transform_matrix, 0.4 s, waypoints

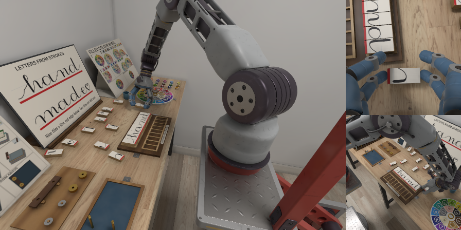R 672 -358 51, 4 48 -88, 100 -6 1, 52, tips 18 -34 146, 18 33 146, -18 35 147, -18 -35 146. Base. Camera 399 419 521, 10 -84 -54, -98 -18 9
matrix: 0.049 0.998 0.041 0.672 0.875 -0.063 0.479 -0.358 0.481 0.012 -0.877 0.051; gripper: 0.052; thumb: 0.018 -0.034 0.146; index: 0.018 0.033 0.146; middle: -0.018 0.035 0.147; ring: -0.018 -0.035 0.146
base: 0.000 0.000 0.000

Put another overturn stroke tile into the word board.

matrix: 0.056 0.998 0.038 0.634 0.876 -0.067 0.478 -0.280 0.479 0.007 -0.878 0.072; thumb: 0.018 -0.035 0.146; index: 0.018 0.034 0.146; middle: -0.018 0.033 0.147; ring: -0.018 -0.034 0.147
